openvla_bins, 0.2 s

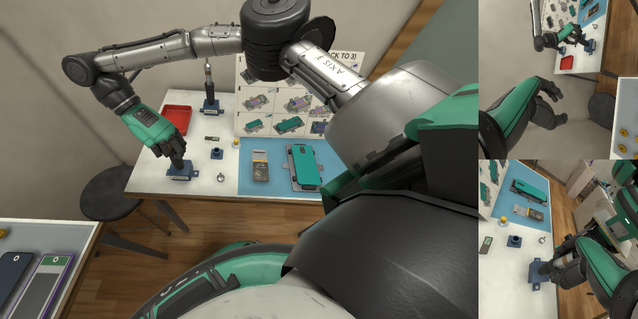R -182 -28 462, -5 54 84, 88 42 -22, 29, tips 14 25 124, 24 69 125, 7 69 125, -10 41 64, -21 39 58. L -493 0 203, -35 25 90, -70 57 -43, 32, tips 15 -23 124, 24 -70 125, 6 -71 125, -10 -40 66, -21 -39 59. Base. Head -32 51. Camera 1309, 5 -56 -83

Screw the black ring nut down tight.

128 128 128 125 165 184 36 128 128 128 128 128 128 128 128 128 128 128 127 128 128 127 128 128 128 128 128 128 87 128 128 128 128 128 128 128 128 128 128 128 128 128 128 128 128 128 128 128 128
